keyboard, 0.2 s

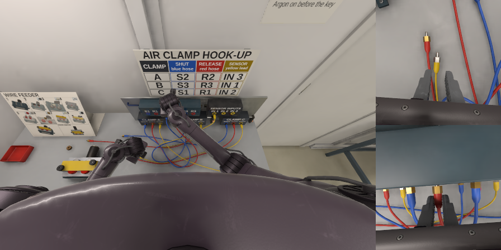R -77 601 395, 0 96 28, 100 0 1, 12. L -277 696 210, -28 95 14, 42 -1 91, 22. Base. Head 0 60. Camera 779, 0 87 50, 100 0 0

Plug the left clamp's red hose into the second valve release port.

R> w3 x12
